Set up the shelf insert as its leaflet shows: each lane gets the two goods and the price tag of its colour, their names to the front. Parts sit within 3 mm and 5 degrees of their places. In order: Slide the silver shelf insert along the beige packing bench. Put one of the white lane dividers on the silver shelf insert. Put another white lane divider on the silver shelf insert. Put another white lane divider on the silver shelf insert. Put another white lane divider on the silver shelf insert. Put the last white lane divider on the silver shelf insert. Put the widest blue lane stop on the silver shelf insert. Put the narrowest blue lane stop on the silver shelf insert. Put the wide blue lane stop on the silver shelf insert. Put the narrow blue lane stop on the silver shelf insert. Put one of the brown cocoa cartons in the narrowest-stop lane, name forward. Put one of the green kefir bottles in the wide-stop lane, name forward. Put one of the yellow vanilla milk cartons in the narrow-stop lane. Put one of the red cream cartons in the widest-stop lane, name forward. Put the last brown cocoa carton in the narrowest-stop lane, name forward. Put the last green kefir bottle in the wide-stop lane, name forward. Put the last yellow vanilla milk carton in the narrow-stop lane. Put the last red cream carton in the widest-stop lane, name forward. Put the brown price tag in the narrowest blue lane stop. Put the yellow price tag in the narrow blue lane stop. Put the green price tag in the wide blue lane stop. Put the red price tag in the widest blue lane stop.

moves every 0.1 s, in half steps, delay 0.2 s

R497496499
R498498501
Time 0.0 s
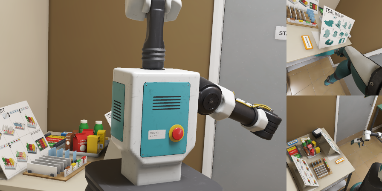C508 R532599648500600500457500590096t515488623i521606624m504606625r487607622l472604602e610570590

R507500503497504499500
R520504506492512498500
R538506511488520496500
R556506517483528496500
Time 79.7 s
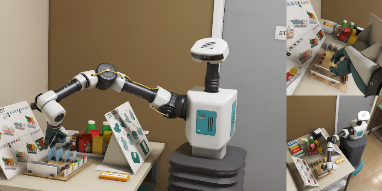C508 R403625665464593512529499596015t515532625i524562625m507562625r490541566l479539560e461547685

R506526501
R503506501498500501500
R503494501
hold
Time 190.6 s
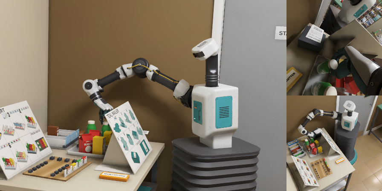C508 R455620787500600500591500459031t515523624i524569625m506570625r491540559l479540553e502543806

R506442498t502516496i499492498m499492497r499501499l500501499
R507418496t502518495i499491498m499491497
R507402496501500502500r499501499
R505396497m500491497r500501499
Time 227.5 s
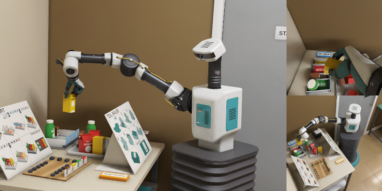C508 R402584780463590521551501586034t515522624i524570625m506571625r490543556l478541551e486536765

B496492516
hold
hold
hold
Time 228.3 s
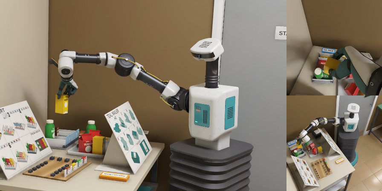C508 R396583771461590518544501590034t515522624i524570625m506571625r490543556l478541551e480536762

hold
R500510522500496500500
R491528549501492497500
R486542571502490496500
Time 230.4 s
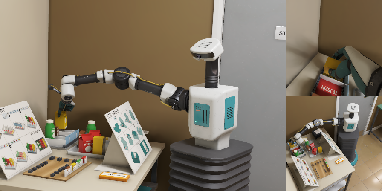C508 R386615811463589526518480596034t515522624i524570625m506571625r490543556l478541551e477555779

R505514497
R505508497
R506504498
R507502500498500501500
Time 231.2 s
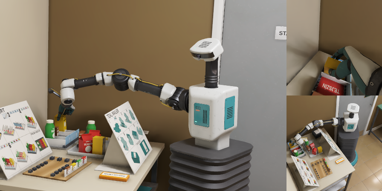C508 R386620810462589524518482597034t515522624i524570625m506571625r490543556l478541551e476557779

R510518515483500504500
R510518515483500504500
R511516514486500504500
R509510511489498502500
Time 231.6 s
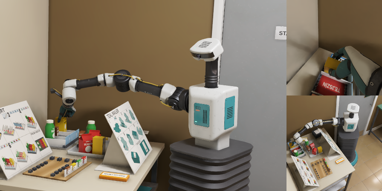C508 R386624813461591514519493598034t515522624i524570625m506571625r490543556l478541551e478560784

R509506504
R507500500498500501500
R508498497
R507498500
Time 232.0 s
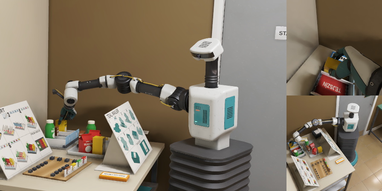C508 R387628815459591507518500598034t515522624i524570625m506571625r490543556l478541551e479562788

R507498500
R507498500
hold
R507498500
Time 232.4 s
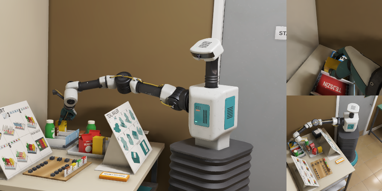C508 R387629815459591507518501598034t515521624i524570625m506571625r490543556l478541551e479562788

hold
hold
R506494498
hold
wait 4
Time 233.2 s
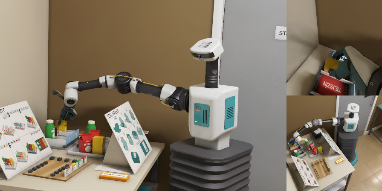C508 R387629815459591507518501598034t515521624i523570625m506570625r490543556l478541551e479562788

R507494500
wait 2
Rt501509498i499495499m500496499
Rt501500500i500499500m500499500
Rt500498500i500502500m500502500
Rt500497500i500505500m500504500
Rt500495500i500508500m500507500r500499502l500499501
Ri500506500r500497503l501497503
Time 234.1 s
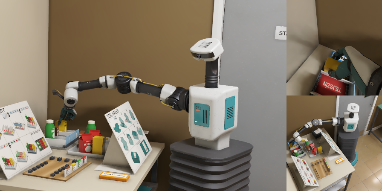C508 R387629815459591507518501598038t515518624i523572625m506572625r490543556l478541551e479562788

Rt500498500r500499505l501499505
Rr500499503l500499504
R506482498r500500502l500500502
R506458498r500501503l500500502
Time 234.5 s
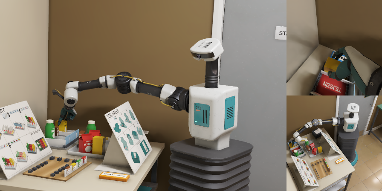C508 R387629815459591507518501598048t514514624i523578625m506578625r490541560l479539555e479562788

R514444484501500497500r500501504
R530444457501500487500l501500502
R541456431503498482500r500500502l501500502
R551474416502498480500r500499501
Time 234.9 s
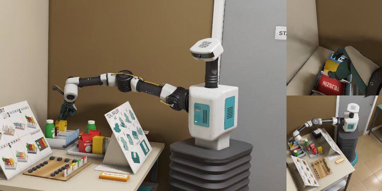C508 R388621813461592507518500598048t514515624i523578625m506578625r490542564l478539557e480560789

R554488411500498481500l500500501
R557494411500498481500l500500501
R560496412501498483500r500499501
R566498413501498483500
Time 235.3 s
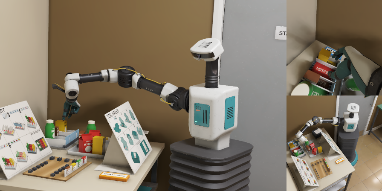C508 R398616795473596508517497599048t514515624i523578625m506578625r490541565l479539559e482554788

R565496416499496484500
R566496418499496484500
R569496418499496484500
R570498420499496484500
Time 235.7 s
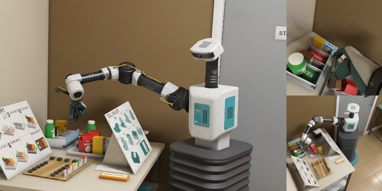C508 R411616778484598508514494599048t514515624i523578625m506578625r490540566l479539560e482548786

R568498421498496485500
R569496423499496487500
R566496429499496487500
R559496441498496489500
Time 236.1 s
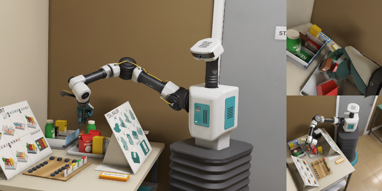C508 R426616761494600508510492599048t514515624i523578625m506578625r490540566l479539560e482542780

R542498459497498492500
R520496480
hold
R503498501499500498500
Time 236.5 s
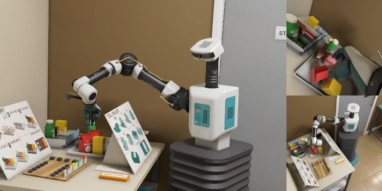C508 R436616750501600508508492599048t514515624i523578625m506578625r490540566l479539560e482536773

hold
hold
B497499496
B490495487
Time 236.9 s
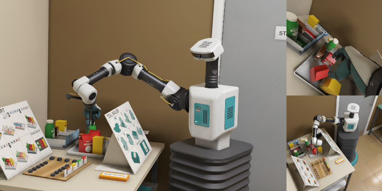C508 R436616750502600507508493599048t514515624i523578625m506578625r490540566l479539560e482536772

B482492477
B481491475
B487494483
hold
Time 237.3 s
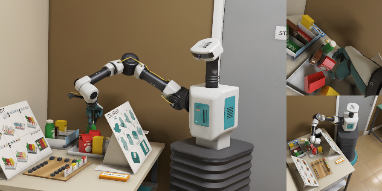C508 R439616762502600508512492599048t514515624i523578625m506578625r490540566l479539560e486536781

hold
hold
hold
hold
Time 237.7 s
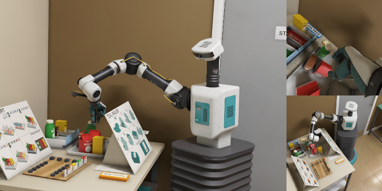C508 R441616767502600507514492599048t514515624i523578625m506578625r490540566l479539560e488535787

hold
hold
hold
hold
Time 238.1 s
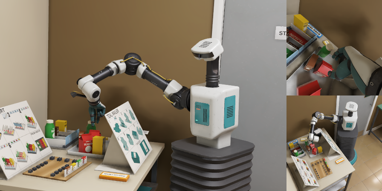C508 R441616768502600507514493599048t514515624i523578625m506578625r490540566l479539560e488536787

hold
R506508501t501507500i500493500m500493500
R508516505499500503500t501512500i500488500m500488500
R508514505t500512500i500488500m500488500
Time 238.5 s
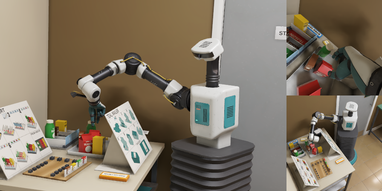C508 R441616767502600507514492599048t514515624i523578625m506578625r490540566l479539560e488536787

Rt500510500i500489500m500489500
Rt500508500i500495500m500495500
Rt500503500i500496500m500496500
Rt500503500
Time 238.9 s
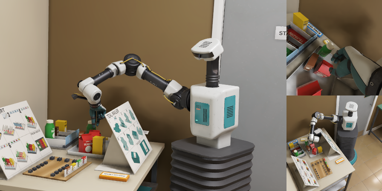C508 R441619768501600507514493599019t515529624i523563626m506563625r490540566l479539560e488537788

R503498501t500503499i500496499m500497499r500500499l500500499
R503514501i500498499l500500499
R503532501t500501500i500501500m501500500r499500500l501500500
R503536501t500499501i500502501r500500501l500500501
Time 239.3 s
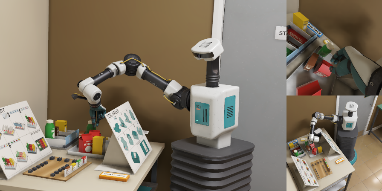C508 R441619768501600507514493599011t515533624i523560625m506560625r490540566l479539559e488537788

R503526501
R504512500m500501500
R504502500
hold
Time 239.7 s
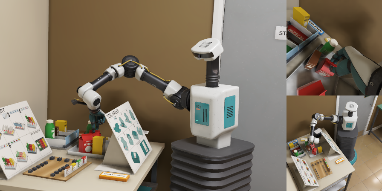C508 R441627768501600507514493599013t515533625i524561626m507560625r490540566l478539560e486540786

hold
Rt500506500i500494500m500495501
Rm500495501
Rt500506500i500493500m500495500
Rt500506499i500493499m500493499
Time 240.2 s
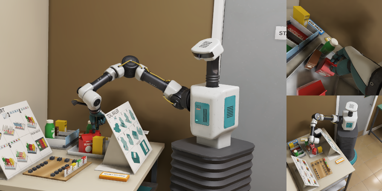C508 R441627768501600507514493599008t515535625i524558626m507559626r490540566l478539560e486540786

Rt500503499i500498499m500498499r500500499
Rt500508497i499497498m499496498r500500498l501500498
Rt501509496r500500497l501500497
Rt501512496i499494498m499494497r500500497
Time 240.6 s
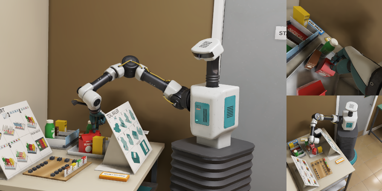C508 R441627768501600507514493599001t515538625i524554625m507555626r490540566l479539559e486540786

Rr500500497l500500498
Rt501513496m500493497r500500497l500501498
Rt501514496i498494498l500501498
Rt502515495i498493498m500493497r500501498l500501498
hold
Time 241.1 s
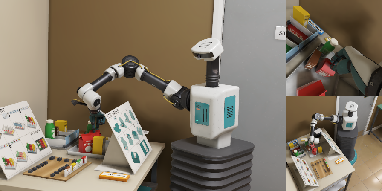C508 R441627768501600507514493599000t515539624i524553625m506554625r490540562l479539556e486540786

Rt502517494i498492497m499492497r500501498l500501498
Rt502518493i498491496m499491496r499501498
Rt502519492r499501498l500501498
hold
Rt502520492r500501498l500501498
R502486499
R502470499500498500500
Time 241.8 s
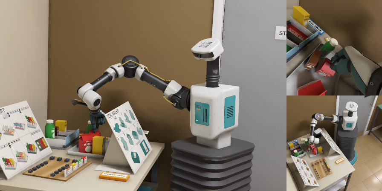C508 R441627768501600507514493599000t516539624i524553625m507554625r490542558l478541552e486540786

R503446498501490502500
R504424495502480499500
R502408496503472498500
R494402499503468498500
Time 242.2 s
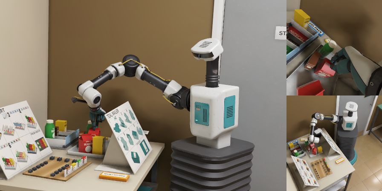C508 R441622768501600507511493599000t515540624i524553625m507554626r490542556l478542551e487538788

R481410503502464499500
R463432509500464500500
R447454517501464502500
R433468521499462503500
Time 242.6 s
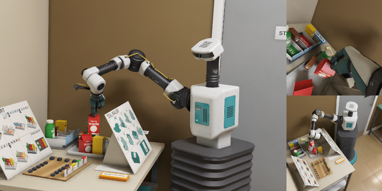C508 R439603768501600509488491599000t515540624i524553625m507554626r490542556l478542551e494531792

R430478524499462503500
R430484528499464503500
R429488531501462502500
R431490532501462502500
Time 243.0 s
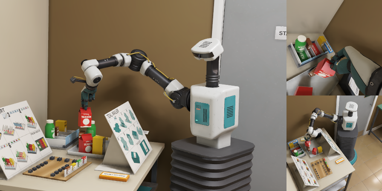C508 R425597772498600508462491592000t515540624i524553625m507554626r490542556l478542551e495531795

R433490536498462501500
R435490536498464501500t503520492m498490495r500501499
R439492539499464503500
R442492539499462503500
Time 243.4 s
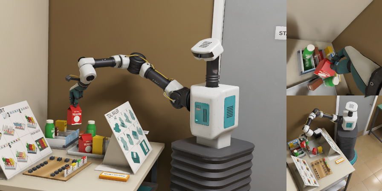C508 R408595780496600507436492577000t515540624i524553625m507554626r490543556l478542551e494538800

R447494539498462501500
R452494540498462501500
R456496540499462503500
R462498541499462503500
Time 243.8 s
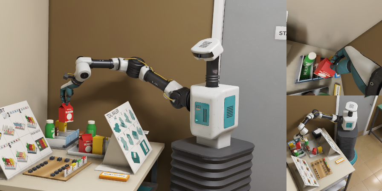C508 R395594788494600505418492557000t515540624i524553625m506554625r490543556l478542551e493544804

R468502539501464502500
R475506535501466502500
R482510528499472503500
R488512522499476503500
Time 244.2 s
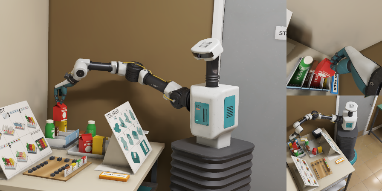C508 R387595795493600503407492536000t515539624i524553625m506554625r490543556l478542551e492549805

R494510513499484503500
hold
R506496498501498502500
hold
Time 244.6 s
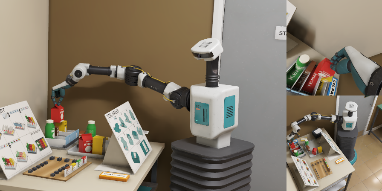C508 R383599800491600502402491519000t515540624i524553625m506554625r490543556l478542551e491554806

hold
R507508500
R507520500501502502500i497490496
R509528499502502503500
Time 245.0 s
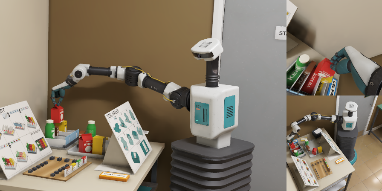C508 R383599800490600502402490518000t515540624i524553625m506554625r490543556l478542551e491554807

R508526497502500503500
R510528496504500502500
R510528496
R510526496504502502500
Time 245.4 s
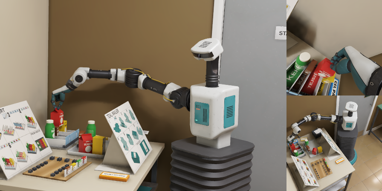C508 R383606800489599503402488519000t515540624i523553626m506554625r490543556l478542551e491558809

R509526499
R509530499501500502500
R507532500
R507536500
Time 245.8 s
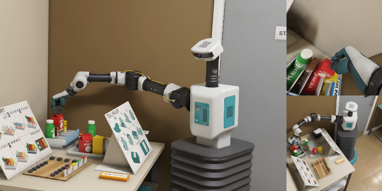C508 R383612800488599506403487519000t515540624i523553626m506553625r490543556l478542551e491561810

R507538500
R509532499
R509522499
R507510500
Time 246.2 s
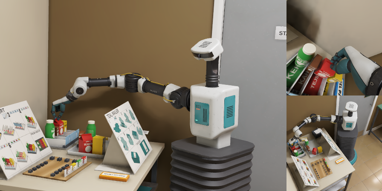C508 R383622800488599506403487519000t515540624i523553626m506553625r490543556l478542551e491565810

R506502498
R507498500
R509498499
R509500499
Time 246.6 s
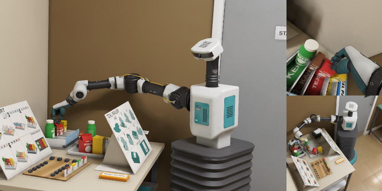C508 R383625800488599506403487519000t515540624i523553626m506553625r490543556l478542551e490565810

R508500497
R508502497
R508504497
hold
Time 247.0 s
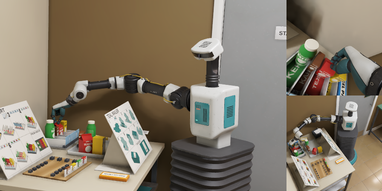C508 R383625800487599506403486519000t515540624i523553626m506554625r490543556l478542551e490565809

hold
R504496500500500500500
hold
R506496498
hold
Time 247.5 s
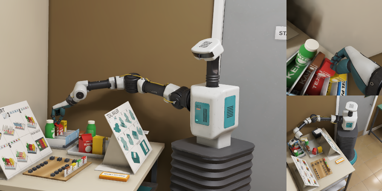C508 R383625800487599506403486519000t515540624i523553626m506553625r490543556l478542551e490565809

R506494498t502519493m500491496
hold
hold
hold
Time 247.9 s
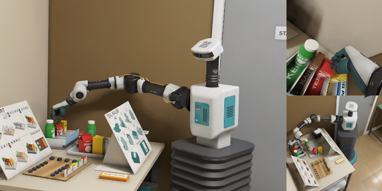C508 R383625800487599506403486519000t515540624i523553626m506554625r490543556l478542551e490564809

hold
R507494500
hold
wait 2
Rt501511496i499494498m499495497
